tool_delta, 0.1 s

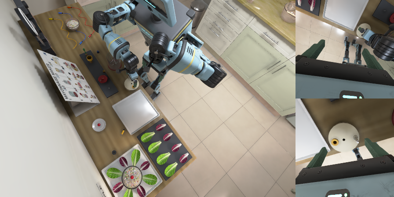R -30 890 518, 0 100 0, -49 0 87, 110. L 90 636 419, 0 100 0, -71 0 70, 110. Base. Camera 1819, 9 92 38, 99 -10 0

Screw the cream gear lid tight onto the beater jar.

R499499520 L500500500
